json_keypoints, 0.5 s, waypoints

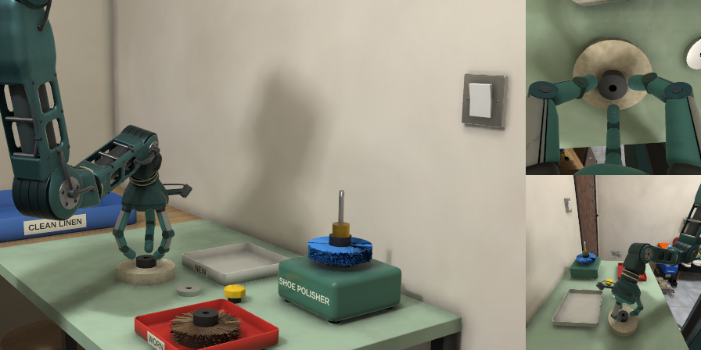R 259 344 57, 0 0 -100, -15 -99 0, 45, tips 0 -32 151, 26 15 151, -26 15 151. Base. Camera 305 -1165 479, 13 98 -17, 99 -13 1
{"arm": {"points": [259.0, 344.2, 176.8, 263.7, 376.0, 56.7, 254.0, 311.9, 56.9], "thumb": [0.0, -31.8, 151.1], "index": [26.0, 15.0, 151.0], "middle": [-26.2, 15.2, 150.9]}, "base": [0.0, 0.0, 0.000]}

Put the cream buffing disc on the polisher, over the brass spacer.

{"arm": {"points": [259.0, 344.5, 163.9, 262.4, 368.6, 43.9, 255.5, 319.6, 44.0], "thumb": [0.0, -21.1, 150.7], "index": [17.2, 10.1, 150.1], "middle": [-17.1, 9.7, 150.1]}}
